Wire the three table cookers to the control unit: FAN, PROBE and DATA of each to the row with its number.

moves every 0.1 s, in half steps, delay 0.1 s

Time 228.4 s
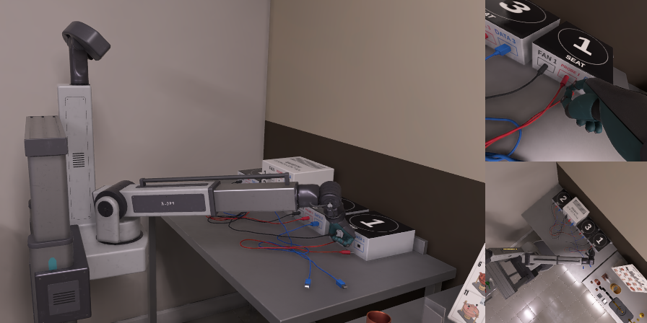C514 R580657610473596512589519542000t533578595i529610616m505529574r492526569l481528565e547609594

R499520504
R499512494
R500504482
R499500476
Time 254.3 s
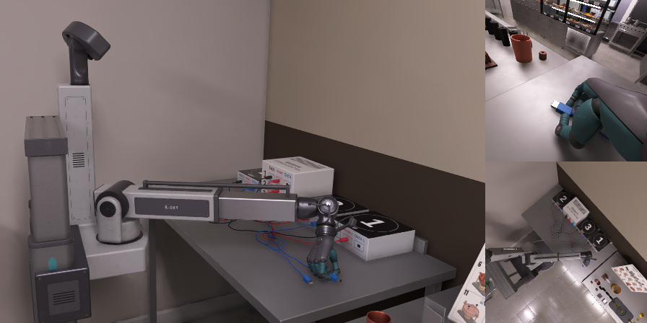C514 R574667571533592477434505425000t518534603i519560603m506535584r492530576l482532568e548623608

R500490500t501508497i502493497m500498496r500499496l502500496
R502480502i501494498m500499496r500499496l501499496
R503466505500498500500i501493497m500499496r500499496l501499496
R504460507500494500500m500499496r500499496l501499496
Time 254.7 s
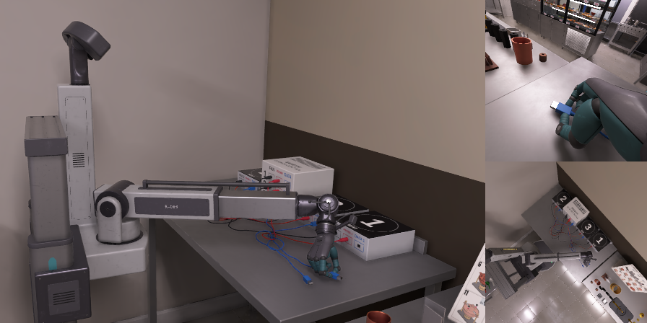C514 R574664571533592478434506425000t518534604i519560604m507533579r492529572l483531563e549621608

R505466513500486500500i501492495m500499496r500499496
R508472519502476498500m500499496r500499496l500500498
R511474524502468498500m500499496r500499496l500501498
R512476528500466500500
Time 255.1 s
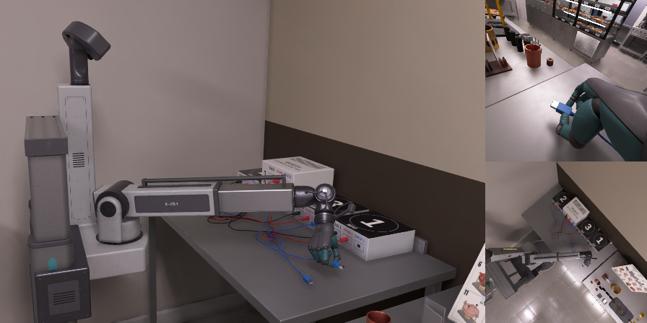C514 R575657574537591483445507417000t518534604i519560604m507532574r492528568l484530559e546614610

R514480530500464500500m500500497r500500497l500501499
R514484530502464498500
R515488532502466498500
R516494535500466500500t501508495i502491495m500501499r499501498
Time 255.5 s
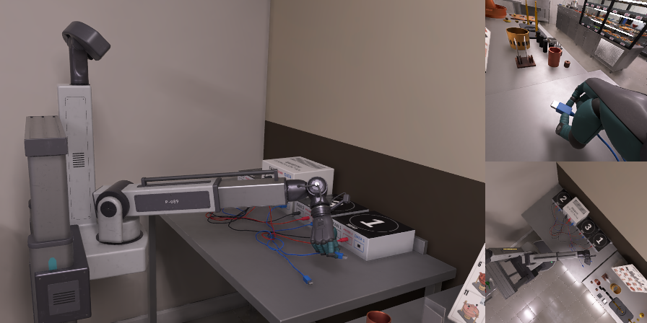C514 R578652581540591494470507405000t518534604i519560604m507532571r492528565l483531557e540610614

R516498535500464500500t501507496i502492496
R518500535502464498500
R518500535502464498500t501508496i501491495l501500500
R516502535502464500500t501510495i501489494
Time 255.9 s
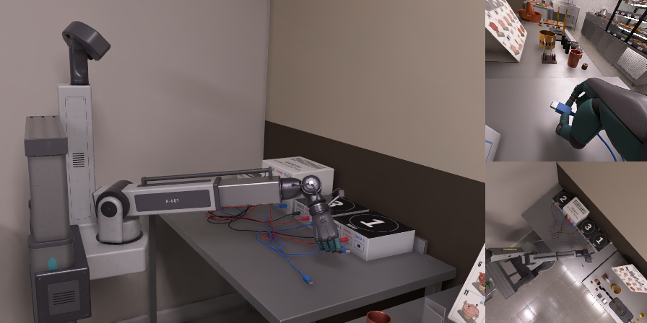C514 R582652589541591506497508400000t518534604i520560604m507532570r492528564l483531557e535610616

R516502535502466500500t501511493i501488492
R518502535502466500500t501513492i502486491
R518504535502464500500t502515491i503485490
R516504535502464500500t502517490i503484489
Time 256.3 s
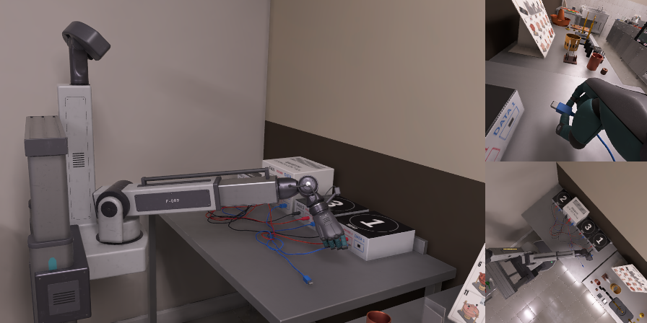C514 R585653598537591517523509403000t517535604i520560604m507533570r492529564l483531556e533610617

R515504534502466500500
R516506529502470500500i502484489
R515512521502478500500t503516490
R512518516502486500500
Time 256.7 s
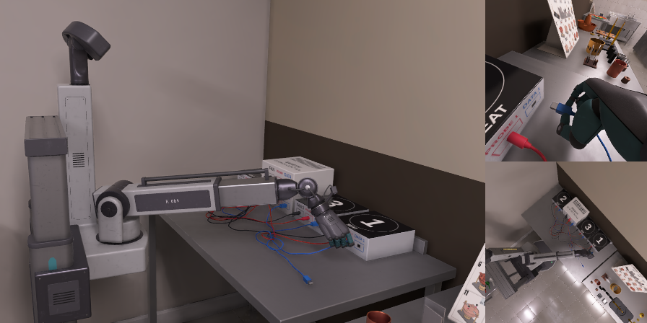C514 R589654605532591526546509412000t517535604i519560604m507533570r492529564l483531556e532611617

R508522510t503512493i503488493m500500499r500500498
R506522507t502507495i502492496
R505514503i501493497
R502504500t501507496i501492496
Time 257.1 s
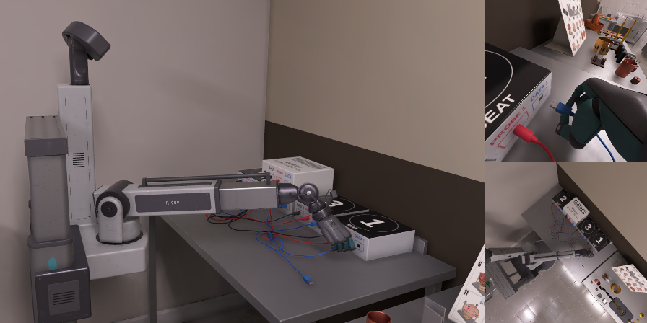C514 R590658607531591528550510414000t518535604i519560604m507532570r492528564l483531556e533614617

hold
hold
hold
R511500504500498500500
R520500508498496498500
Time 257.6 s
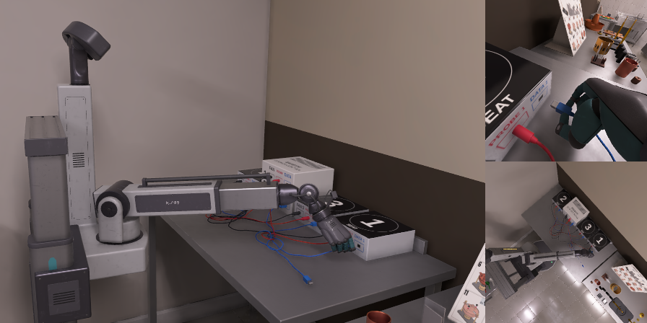C514 R590658607531591528550510414000t518534604i518560604m507532569r492528564l483531556e534615617

R523502511498494498500
R521502510500494498500
R516500507
R511500504
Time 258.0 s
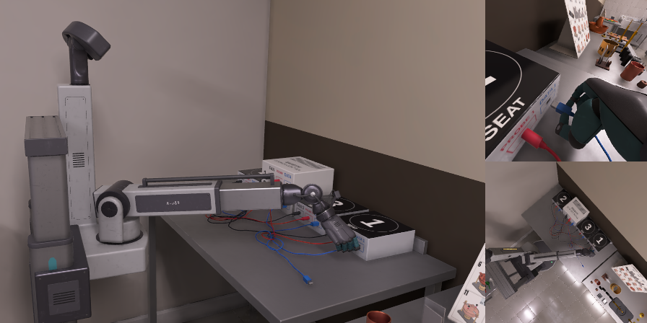C514 R595659609531591529553509416000t518534604i518560604m507532569r492528564l483531556e537615618

R507500503
R507500503
R507500505
R507500505
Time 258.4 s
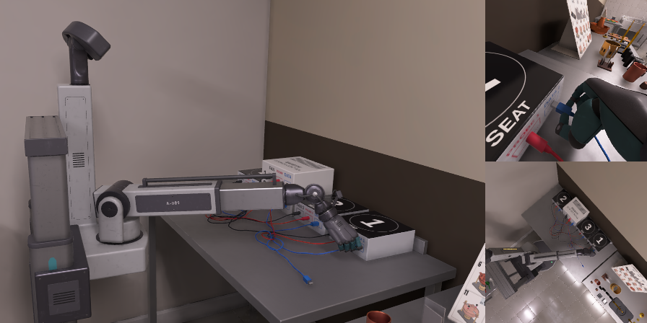C514 R596659610531591529553509416000t518534604i518560604m507532569r492528564l483531556e539615618

hold
Rt501509495i502490494
Rt501511494i502488493
Rt501512493i503487492
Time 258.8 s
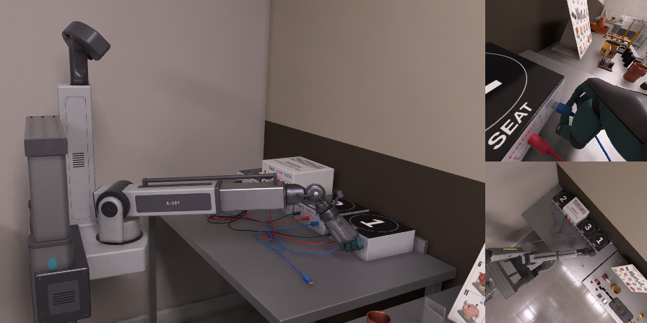C514 R597658610531591529553509416000t518534604i519560604m507532569r492528564l483531556e539615619

Rt502516490i504484489m500500501
R507500503t503521486i505480484
R509500504
R510502508t503522485i505479484
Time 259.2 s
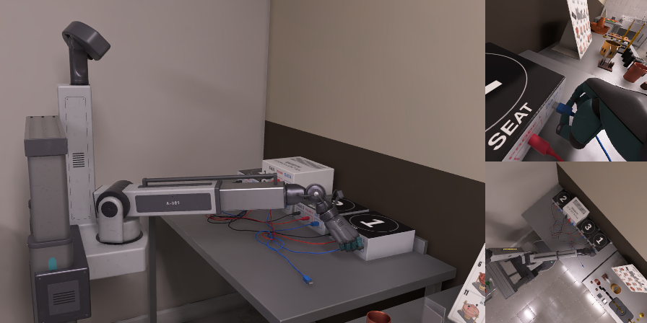C514 R597658610531591529553509416000t517535604i519560603m507532570r492528564l483531556e540615619

R512502510i505480485
R515502511
R515502513
R517502513
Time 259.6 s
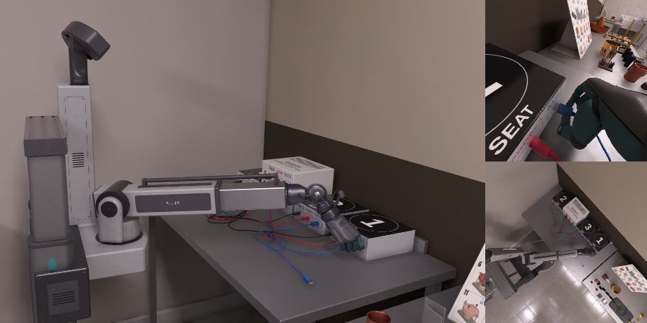C514 R598658610531590529553509416000t516535604i519560603m507532570r492528564l483531556e541615619

R515502513
R515502513
R514502516
R511502514498498500500
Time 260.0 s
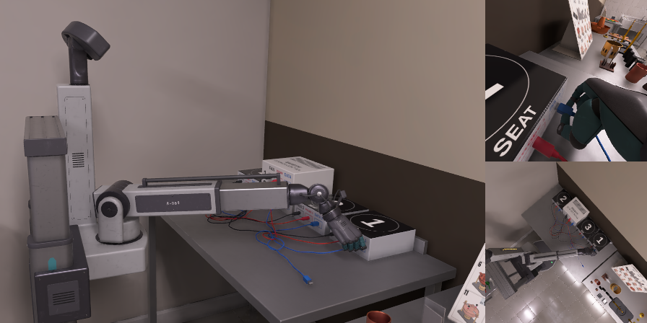C514 R600659610531590529553509415000t516535604i519560603m507532570r492528564l483531556e543615619

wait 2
R507502513
hold
R509502514
R513502514
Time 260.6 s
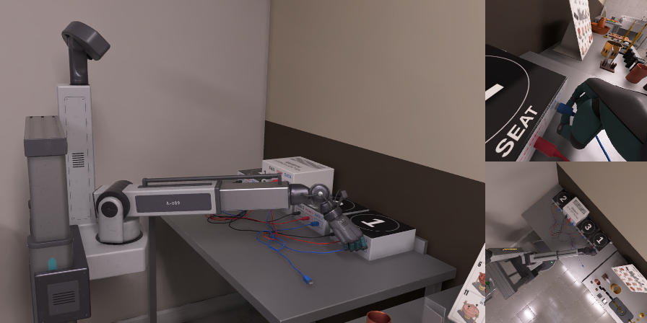C514 R601659611531590529553509415000t516535604i519560603m507532570r492528564l483531556e543615620

R515502515
R515502515
hold
hold
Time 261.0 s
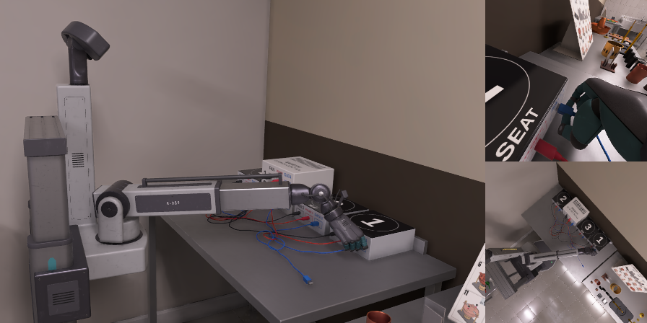C514 R601659611531591529553509415000t515536604i519560603m507532570r492528564l483531556e544615620

R515504515
R518504517
R518502519
R516504517
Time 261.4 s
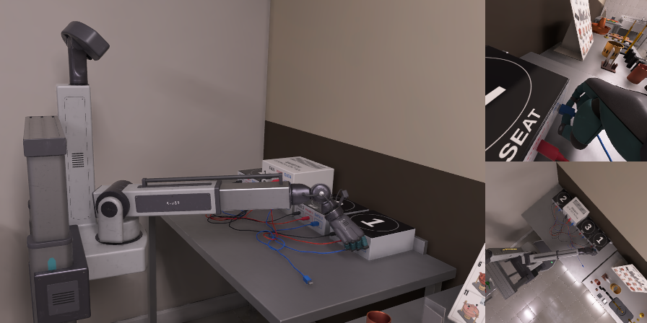C514 R602659612532590529553508415000t516535604i519560603m507532570r492528564l483531556e544616620

hold
hold
R504502509
R499502504t504517490i504483490
R499500504t501506497i501494497r500500499
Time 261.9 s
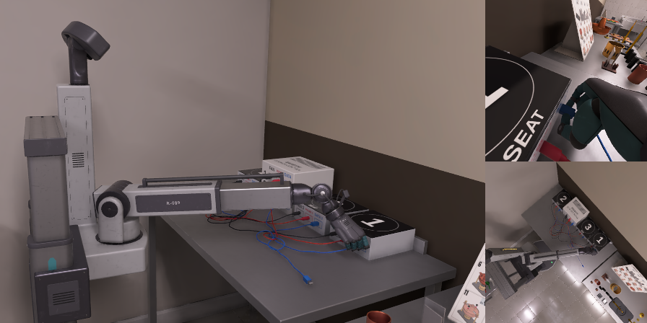C514 R603659612532590529553508415000t516535604i519560603m507532570r492528564l483531556e545615621

R499500504t499500500i500501500r500501500l500501500
Rt499499500r499500500l499500500
R497500503i500500499r499500500l500499500
R494492499t499498500i500499500r500499500l500499500
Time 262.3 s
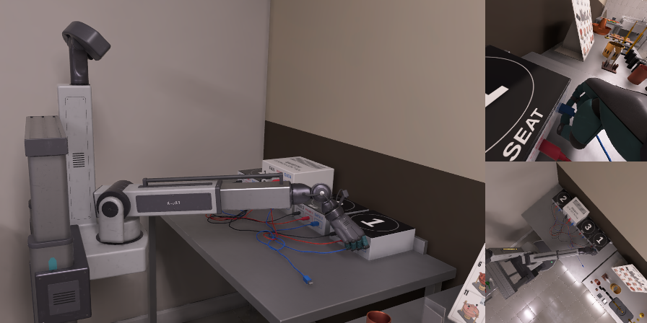C514 R602658612531591529553508416000t516535605i518563604m507532570r492529564l483531556e544615621

R487484497t500496500i500501500l501500500
R478474490500502500500t500494500i499504500m500500504r500500503l501500504
R472468483500508500500t501495500i499505500m500500507l500501509
R469478480500518500500t501497499i499503501m500502511r500502508l500500506
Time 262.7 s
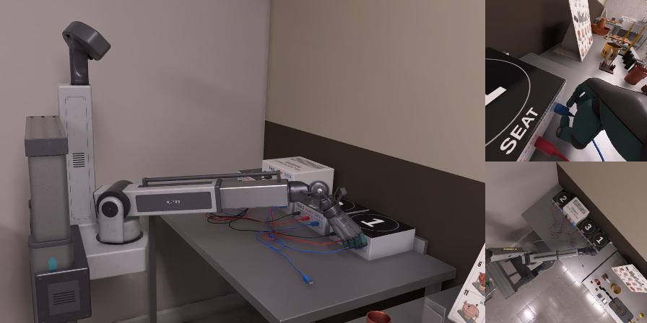C514 R599655611531591528553508415003t516531605i518564604m507532571r492528565l483531557e541612620

R467490478498528500500i500501501m500502506l500501509
R465496479498534500500m500501504l500501505
R464498477500538500500t501500500m500501503r499501503l500501505
R464500477498538502500r499501503
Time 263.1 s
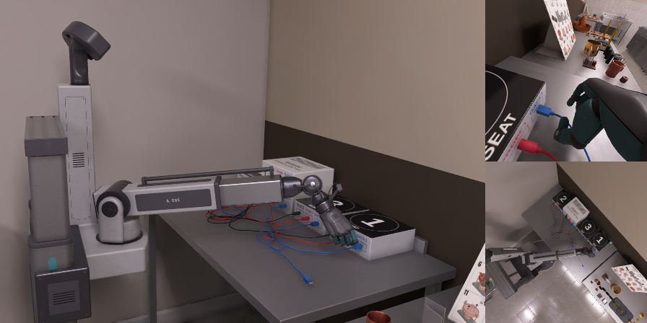C514 R592652606536591522536508407008t517528604i518568605m507534580r492530573l482531566e536610621

R464500477498536502500m500501503r499501503
R466500475498536500500m500501503r500501503l500501502
R466498475498538500500m499501503l500501502
R464498475500538502500m499501503l500501502
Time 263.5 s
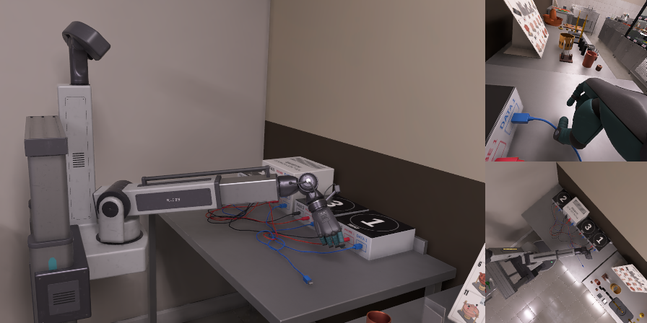C514 R584652600541591510508507401008t517528604i518568605m507535584r491531577l482532568e533610623

R464500475500536502500m500501502
R464500475498536502500
R464500477498538502500m500501501
R464500477500538502500
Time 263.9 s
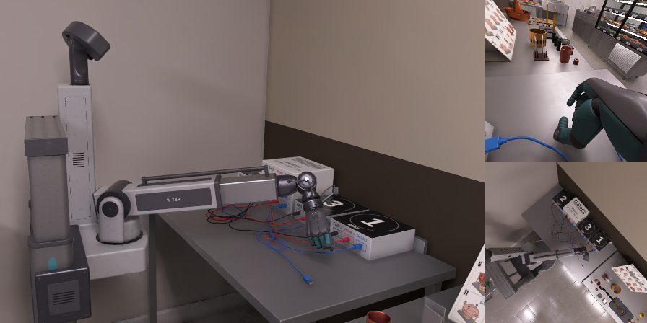C514 R575651594542591498480507402009t517528604i518568605m506536586r491531578l482532570e533609623

R466500475500536502500
R466500475498536502500
R466500475498536502500
R466500475500536502500
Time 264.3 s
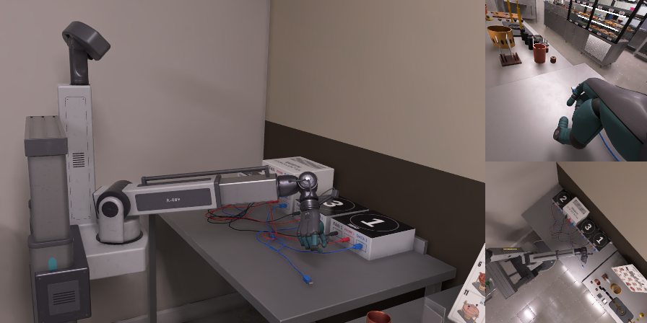C514 R567651588539591487453507412009t517528604i518568605m506536587r491531578l482533570e533609622

R464500477500538502500
R464500477500538502500
R466500475498536502500
R468500476498536502500
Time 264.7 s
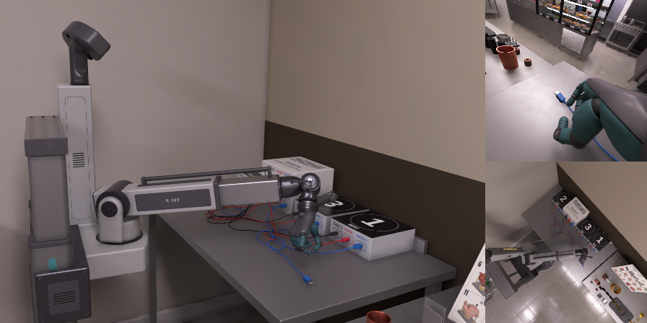C514 R559651582533591477430507429009t517528604i518568605m506536587r491531578l482533570e535609618

R471504478500534502500
R479520480500524502500
R490536482500514500500
R497536486
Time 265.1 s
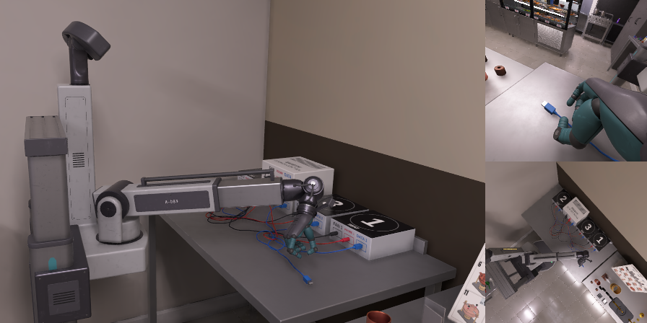C514 R552653576526592469415506447009t517528604i518568605m506536587r491531578l482533570e537611612

R503526493500502502500
R503514497
R502506500500500500500
hold
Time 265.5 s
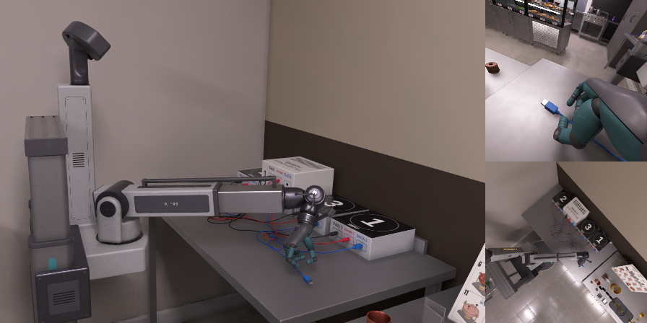C514 R552659574525592469414506450009t517528604i518568605m506536587r491531578l482533570e538616610

hold
R503504495
R505508487
R510516478
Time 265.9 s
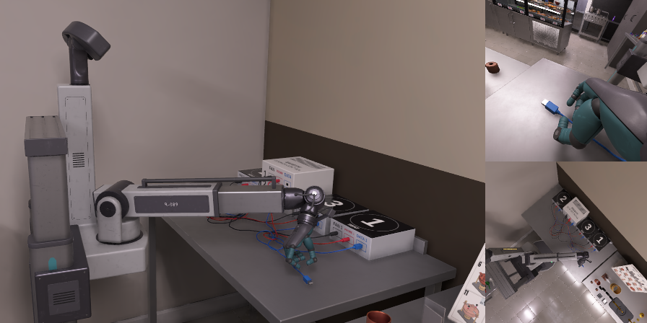C514 R552659574525592469414506450009t517528604i518568605m506536587r491531578l482533570e538616610

R511522473
R510522478
R507522486
R503520493
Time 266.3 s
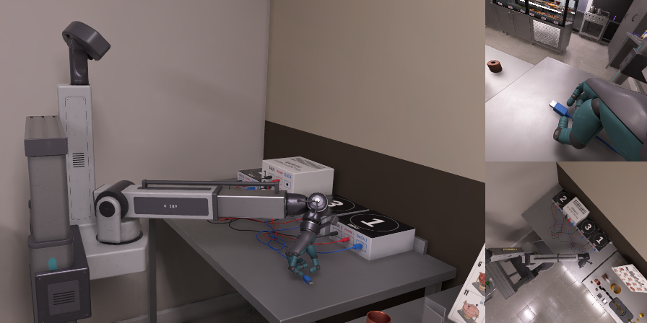C514 R554664568525592469414506450009t517528604i518568605m506536587r491531578l482533570e540620605

R502516498
R502508500
R502504500
Rt500502500i500499500
